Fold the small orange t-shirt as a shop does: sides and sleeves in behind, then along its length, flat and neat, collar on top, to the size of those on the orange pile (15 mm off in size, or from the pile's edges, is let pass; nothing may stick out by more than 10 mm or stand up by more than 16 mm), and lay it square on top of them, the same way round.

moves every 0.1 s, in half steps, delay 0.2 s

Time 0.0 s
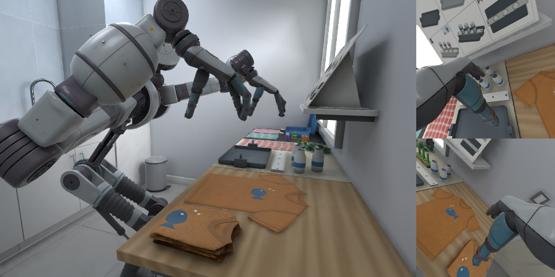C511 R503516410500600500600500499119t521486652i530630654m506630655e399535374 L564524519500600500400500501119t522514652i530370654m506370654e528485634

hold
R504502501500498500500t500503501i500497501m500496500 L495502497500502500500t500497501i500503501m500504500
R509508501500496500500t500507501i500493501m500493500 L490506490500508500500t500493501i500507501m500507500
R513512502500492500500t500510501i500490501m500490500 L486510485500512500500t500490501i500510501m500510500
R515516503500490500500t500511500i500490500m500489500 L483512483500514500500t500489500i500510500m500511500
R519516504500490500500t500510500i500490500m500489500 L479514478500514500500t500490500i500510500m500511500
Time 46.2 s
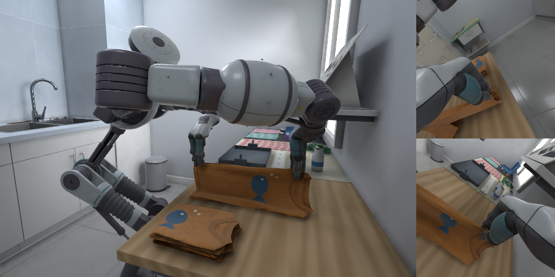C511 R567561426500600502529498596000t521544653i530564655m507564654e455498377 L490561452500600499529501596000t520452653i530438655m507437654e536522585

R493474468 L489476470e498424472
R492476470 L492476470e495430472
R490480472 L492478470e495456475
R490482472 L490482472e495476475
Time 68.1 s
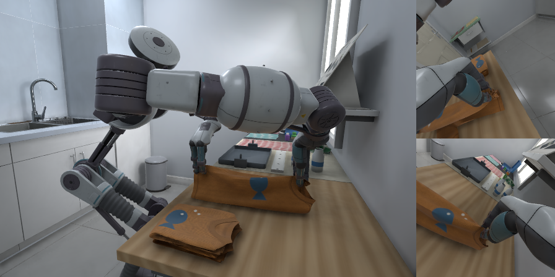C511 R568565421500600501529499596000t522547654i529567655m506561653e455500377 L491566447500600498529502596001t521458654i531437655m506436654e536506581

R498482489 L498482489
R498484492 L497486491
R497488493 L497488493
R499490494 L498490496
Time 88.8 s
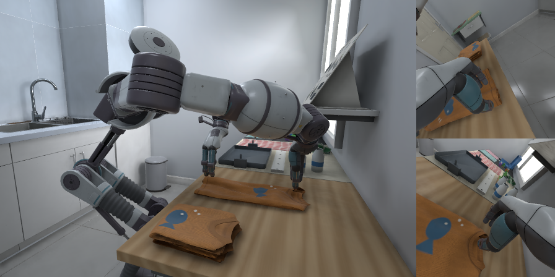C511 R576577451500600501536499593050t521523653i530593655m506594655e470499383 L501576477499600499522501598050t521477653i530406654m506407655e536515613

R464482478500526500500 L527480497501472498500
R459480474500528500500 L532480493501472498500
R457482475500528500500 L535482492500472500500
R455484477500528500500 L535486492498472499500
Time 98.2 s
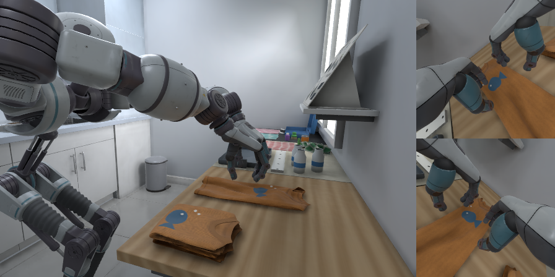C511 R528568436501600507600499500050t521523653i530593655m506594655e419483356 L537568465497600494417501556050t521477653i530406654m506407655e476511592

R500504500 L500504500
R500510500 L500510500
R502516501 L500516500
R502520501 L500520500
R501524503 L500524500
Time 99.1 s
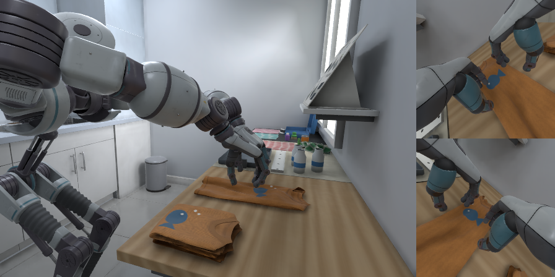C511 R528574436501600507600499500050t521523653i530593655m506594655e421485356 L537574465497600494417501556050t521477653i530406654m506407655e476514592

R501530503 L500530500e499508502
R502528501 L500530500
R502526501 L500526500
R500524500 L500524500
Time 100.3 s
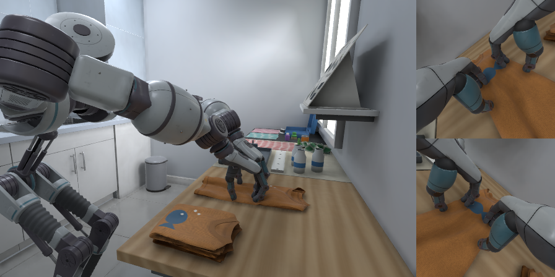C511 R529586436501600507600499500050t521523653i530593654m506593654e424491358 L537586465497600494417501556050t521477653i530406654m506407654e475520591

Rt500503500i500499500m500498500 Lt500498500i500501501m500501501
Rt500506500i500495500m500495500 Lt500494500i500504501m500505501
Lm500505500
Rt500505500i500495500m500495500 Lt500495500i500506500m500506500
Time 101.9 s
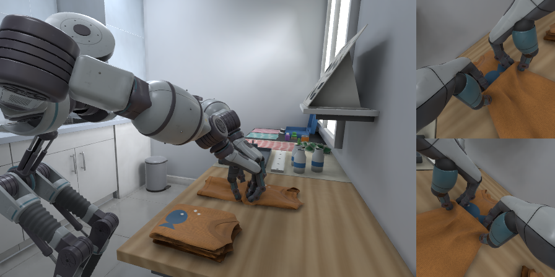C511 R529586437501600507600499501017t522539653i530574655m506577654e424491358 L537586465497600494417501556013t522461653i530429655m506426654e475520591

Rt499506500i500494500m500494500 Lt500495500i500507499m500504500
Rt500506500i500493500m500494500 Lt500494500i500507499m500505500
Rt500507499i500493499m500494500 Lt500498499m500505500
Rt500504499i500492498m500494499 Li500502499m500505500
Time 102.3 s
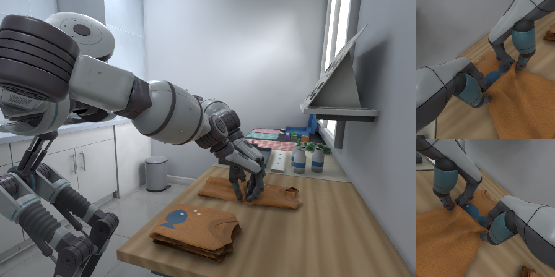C511 R529586437501600507600499501007t521543654i530569656m506572655e424491358 L537586465497600494417501556007t522459654i530434655m506430654e475520591

Rt500503499i500495499m500493499 Lm500506500
Rt500505499m500498499
Rt501518495i499488496m501495498 Lt500492499i499505499m500502499
Rt503531489i499480492m501492495 Lt501480494i499514495m500505496
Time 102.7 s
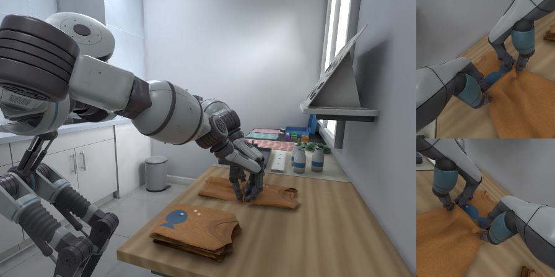C511 R529586437501600507600499501004t521542655i530566656m505567655e424491358 L537586465497600494417501556005t522460654i530434655m506435655e475520591

Rt504540483i498474488m501488494 Lt503468488i498522490m501509494
Rm501488494 Lt504464485i498524489m501512494
Li497523489
hold
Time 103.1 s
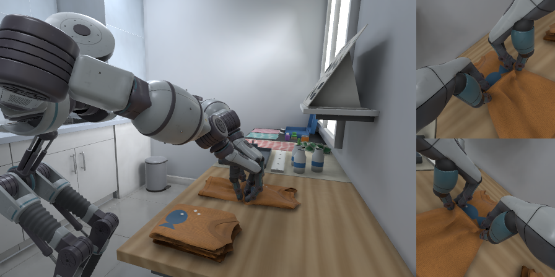C511 R529586437501600507600499501001t522544654i532565656m506566654e424491358 L537586465497600494417501556001t522458653i532437655m506436654e475520591

hold
Li497524489
Lt504464485
hold
Lm502512494
hold
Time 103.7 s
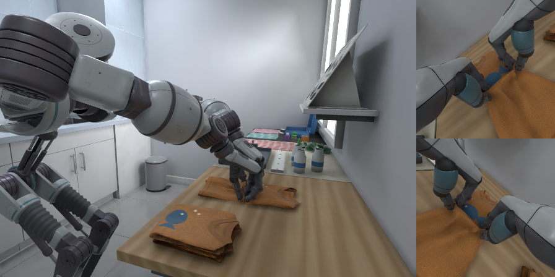C511 R529586437501600507600499500001t522544654i532565656m507566655e424491358 L537586465497600494417501556000t522458653i531437655m505437654e475520591

hold
hold
Lm499512494
hold
hold
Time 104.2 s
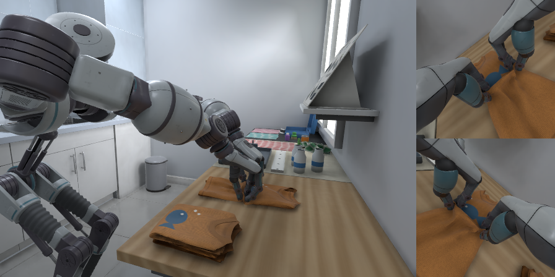C511 R529586437501600507600499501001t522544654i532565656m507566655e424491358 L537586465497600494417501556000t522458653i531438655m508437654e475520591

hold
Lt504463485i497524489
hold
hold
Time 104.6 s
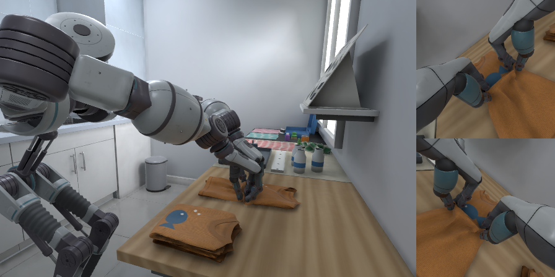C511 R529586437501600507600499500001t522544654i532565656m507566655e424491358 L537586465497600494417501556000t522458653i531437655m505438654e475520591

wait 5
R500498500e496506495 L502498501
R500492500 L502490501
R501482498 L502482501
R501472498 L502474501
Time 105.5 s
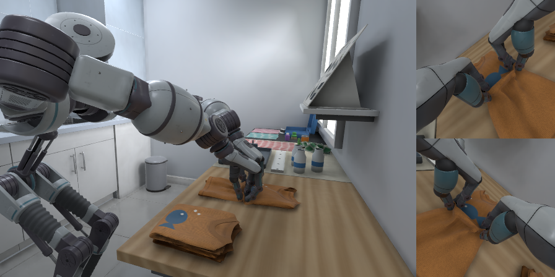C511 R529586437501600507600499501001t522544654i531565656m507566655e424491357 L537586465497600494417501556000t522458654i531438655m505438654e475520591

R500466500 L502466501t504462484m502511494
R500464500 L500464500e501476503
R501462498 L500462500
R501460498 L500460500
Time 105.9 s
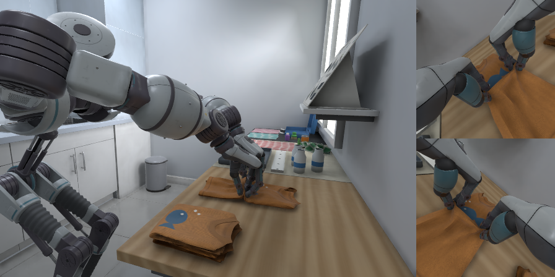C511 R529581436501600507600499500001t522544654i531565656m507566655e423489357 L538581465497600494417501555000t522458654i531438655m505438654e475518592

R502460501 L500460500m500512494
R499464502 L502462501
R500466500 L502468501
R501470498 L500472500
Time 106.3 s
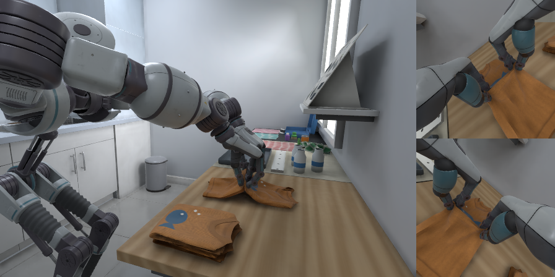C511 R529573436501600507600499500001t522544654i531565656m507566655e421484357 L538572465497600494417501555000t522458654i531438655m506438654e476513592

R501476498 L500476500e500482500
R500482500 L502482501
R500490500 L502488501
hold
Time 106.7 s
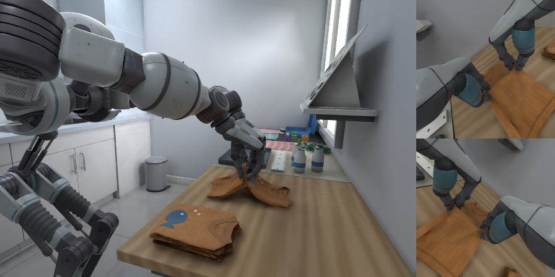C511 R529566436501600507600499500001t522544654i531565656m507566655e420481357 L538566465497600494417501556000t522458654i531438655m505439654e475510592

hold
L500502500
hold
hold
hold
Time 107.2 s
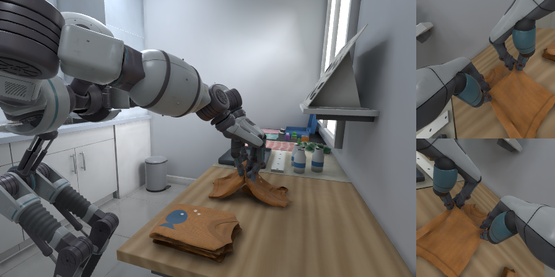C511 R529565436501600507600499500001t522544654i531565656m507566655e420480357 L538565466497600494417501555000t522458654i531438655m505439654e475509592

R500492500 L500492500
R500484500 L500484500
R500476500 L500476500
R500476500e495498497 L500476500
R501472498 L500472500
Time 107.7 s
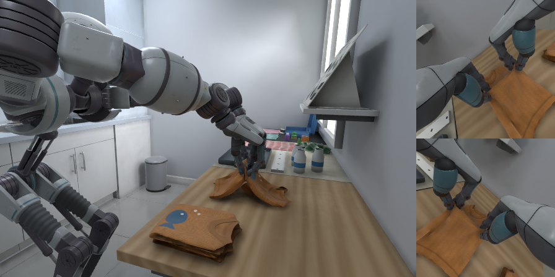C511 R529563436501600507600499500001t522544654i531565656m507566655e419480357 L538563465497600494417501555000t522458654i531438655m505439654e476509592

R501472498 L501472498
R501466498 L503468499
R501466498 L500468500e501478496
R501466498 L501464498
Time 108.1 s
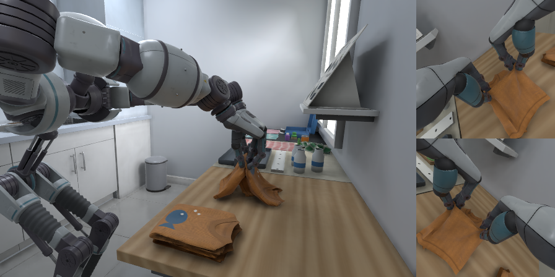C511 R529557436501600507600499500001t522544654i531565656m507566655e418478356 L538557465497600494417501556000t522458654i531438655m505439654e475506592

R499466497 L501464498
R501464496 L501464498
R501464496 L499464497
R501464496 L501464496
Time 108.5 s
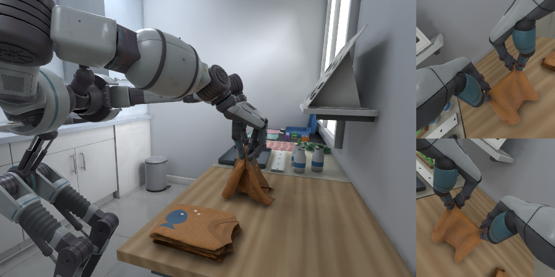C511 R529550436501600507600499500001t522544654i531565656m507566655e417475357 L538549465497600494417501555000t522458654i531438655m505439654e475502591

R501462496 L501464496
R500462490 L500462490e502474487
R498462482 L498462482
R500460468e480498486 L499462470
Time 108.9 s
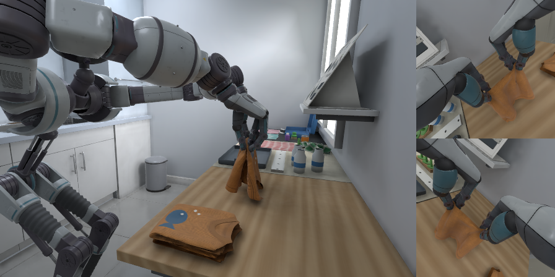C511 R530542435501600507600499500001t522544654i531565656m507566655e415471357 L538542464497600494417501555000t522458654i531438655m505439654e476499590

R500462458 L500462461
R499472453 L501468452
R500478451 L501478450
R499486448 L498488450
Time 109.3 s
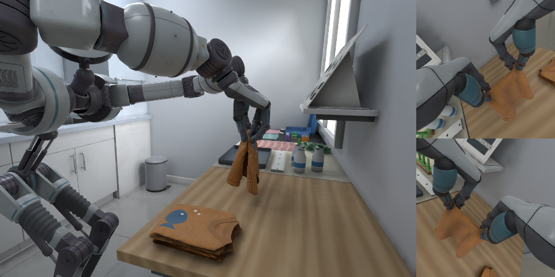C511 R529534428501600507600499500001t522544654i531565656m507566655e411470354 L538533457497600494417501555000t522458654i531438655m505439654e477494584

R499494448 L497494447e508488452
R498498443 L497498444e508488450
R496500439 L496498442e507494451
R491500436 L493500437e508498442
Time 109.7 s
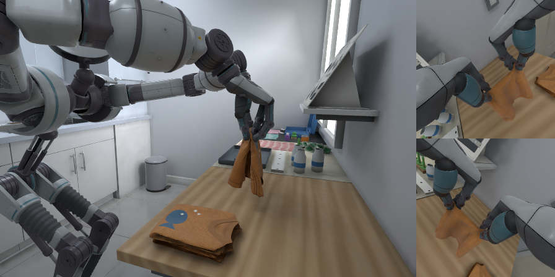C511 R529531417501600507600499500001t522544654i531565656m507566655e406471351 L538531446497600494417501555000t522458654i531438655m505439654e479492574

R491500436498502499500 L494500435e505494443
R492496434 L492498434498502499500
R490500433 L492500434
R491498436 L493498437
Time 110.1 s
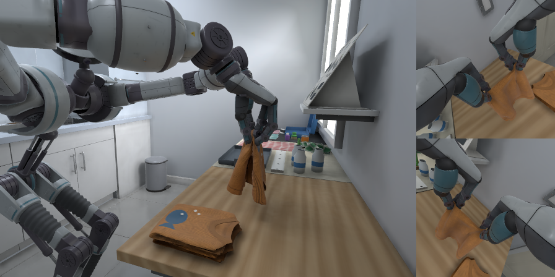C511 R528531404501600506600499500001t522544654i531565656m507566655e400474346 L537531433497600494417501556000t522458654i531438655m505439654e480491562

R492500438 L493500439
R491500443500502500500e475520483 L493500444501502498500e495492448
R491500446 L493500447
R491502450 L492500451
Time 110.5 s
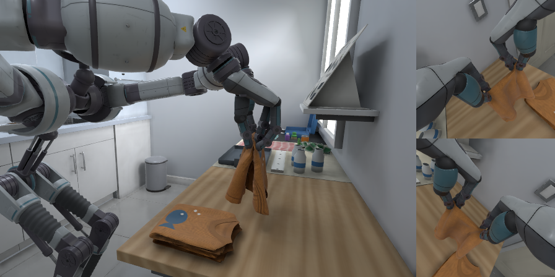C511 R526531390501600506600499499001t522544654i531565656m507566655e394477342 L535531419497600494417501556000t522458654i531438655m505439654e481491550

R492500455 L492502455
R492500458 L494500459
R493502461 L493500461
R492502463 L493502464e494494467
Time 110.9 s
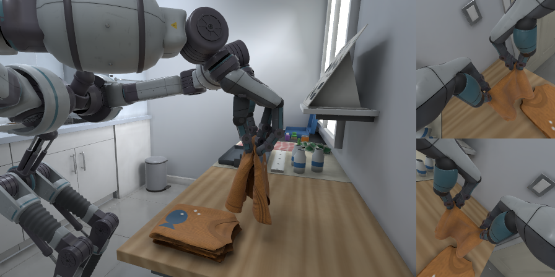C511 R524531380501600507600499499001t522544654i531565656m507566655e389480339 L533531409497600494418501557000t522458654i531438655m505439654e480490539

R492504465 L492504465
R493502468 L494502469
R493504471 L492504473
R494502474 L494502477
